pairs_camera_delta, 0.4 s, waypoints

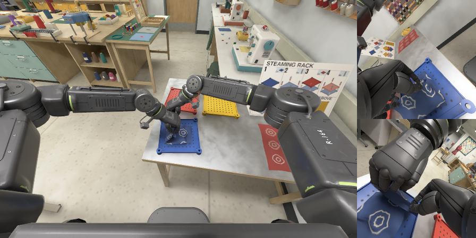R -24 -7 610, 0 71 70, -100 -3 2, 0, tips 13 30 105, 14 42 105, 5 38 53, -8 36 47, -18 35 43. L -24 57 558, 0 64 77, -100 -1 0, 0, tips 12 -35 105, 14 -47 105, 6 -38 53, -9 -36 47, -18 -35 43. Base. Head 0 50. Camera 565, 0 -64 -77

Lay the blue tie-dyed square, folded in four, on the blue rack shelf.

R: position x=+38 y=+17 z=+21 rotation rx=-0.2 ry=+0.1 rz=-0.1 thumb thumb_x=+1 thumb_y=+14 thumb_z=-5 index index_x=+3 index_y=-13 index_z=-6 middle middle_x=+0 middle_y=+0 middle_z=+0 ring ring_x=+0 ring_y=+0 ring_z=+0 little little_x=+0 little_y=+0 little_z=+0 | L: position x=+39 y=+17 z=+21 rotation rx=+0.1 ry=+0.0 rz=-0.1 thumb thumb_x=+1 thumb_y=-12 thumb_z=-4 index index_x=+1 index_y=+10 index_z=-4 middle middle_x=+0 middle_y=+0 middle_z=+0 ring ring_x=+0 ring_y=+0 ring_z=+0 little little_x=+1 little_y=+1 little_z=+1 | base forward=+0 left=+0 turn_left=+0.0
